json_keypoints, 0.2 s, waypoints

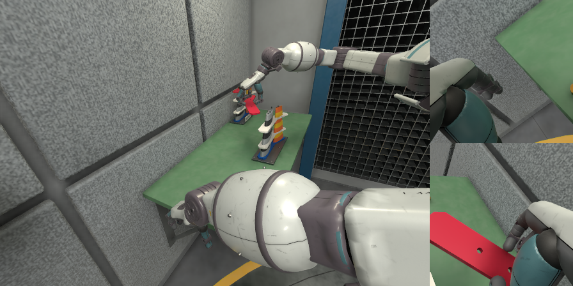R 647 -497 1088, 0 0 -100, 99 12 0, 27, tips 25 24 135, 25 88 135, 9 55 79. L 900 95 863, -1 0 -100, -83 56 1, 119, tips 21 14 152, 34 -128 154, 9 -130 155. Base. Camera 757 496 1422, 8 -87 -49, -100 -5 -8
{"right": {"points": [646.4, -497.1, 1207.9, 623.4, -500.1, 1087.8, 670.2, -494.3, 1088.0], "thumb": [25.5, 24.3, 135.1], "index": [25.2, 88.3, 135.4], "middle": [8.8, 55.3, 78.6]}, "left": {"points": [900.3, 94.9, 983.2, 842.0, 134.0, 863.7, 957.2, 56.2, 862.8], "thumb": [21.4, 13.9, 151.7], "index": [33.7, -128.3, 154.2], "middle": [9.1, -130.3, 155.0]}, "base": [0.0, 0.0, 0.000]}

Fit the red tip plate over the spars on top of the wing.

{"right": {"points": [608.1, -514.1, 1213.5, 592.6, -512.1, 1093.4, 624.4, -516.5, 1093.5], "thumb": [26.3, 47.1, 126.3], "index": [29.1, 66.8, 125.9], "middle": [8.9, 55.3, 78.5]}, "left": {"points": [900.2, 94.8, 983.2, 841.9, 134.0, 863.7, 957.1, 56.2, 862.8], "thumb": [21.9, 14.2, 152.3], "index": [33.8, -129.8, 154.0], "middle": [9.0, -130.8, 154.9]}, "base": [0.1, -0.1, 0.000]}
